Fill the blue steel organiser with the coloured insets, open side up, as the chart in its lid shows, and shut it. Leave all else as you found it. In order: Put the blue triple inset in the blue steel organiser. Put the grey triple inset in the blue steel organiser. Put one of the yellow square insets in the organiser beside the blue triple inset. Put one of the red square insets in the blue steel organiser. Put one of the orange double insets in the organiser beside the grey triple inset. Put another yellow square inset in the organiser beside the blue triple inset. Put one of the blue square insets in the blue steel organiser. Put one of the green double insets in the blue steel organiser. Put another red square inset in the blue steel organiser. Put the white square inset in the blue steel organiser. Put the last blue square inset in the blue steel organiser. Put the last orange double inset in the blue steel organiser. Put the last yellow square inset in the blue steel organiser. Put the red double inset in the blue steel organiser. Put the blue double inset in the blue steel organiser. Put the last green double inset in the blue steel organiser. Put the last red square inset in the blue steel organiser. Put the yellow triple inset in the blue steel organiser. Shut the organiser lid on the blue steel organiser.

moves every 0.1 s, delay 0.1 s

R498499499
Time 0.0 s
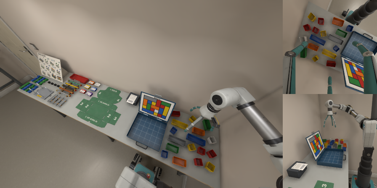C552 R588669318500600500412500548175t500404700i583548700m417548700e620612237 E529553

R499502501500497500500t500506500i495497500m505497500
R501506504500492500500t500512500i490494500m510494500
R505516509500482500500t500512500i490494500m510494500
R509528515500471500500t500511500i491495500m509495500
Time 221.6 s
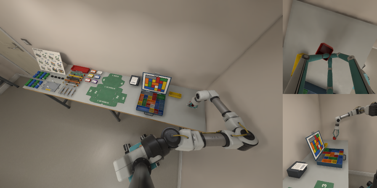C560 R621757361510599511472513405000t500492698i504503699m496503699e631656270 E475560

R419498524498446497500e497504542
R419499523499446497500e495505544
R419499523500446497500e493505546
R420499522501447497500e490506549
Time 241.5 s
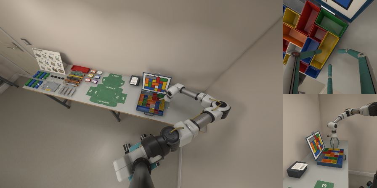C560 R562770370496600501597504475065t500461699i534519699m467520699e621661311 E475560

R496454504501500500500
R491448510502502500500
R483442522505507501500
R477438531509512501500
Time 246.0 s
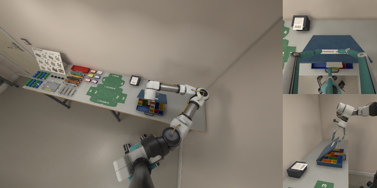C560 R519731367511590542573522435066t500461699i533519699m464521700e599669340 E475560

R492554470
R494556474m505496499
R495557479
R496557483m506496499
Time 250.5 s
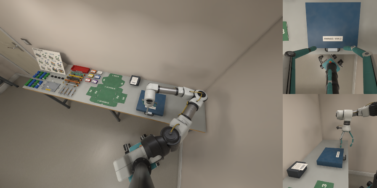C560 R514741347502600508572505430109t500439700i553530700m447531699e600672338 E475560

done
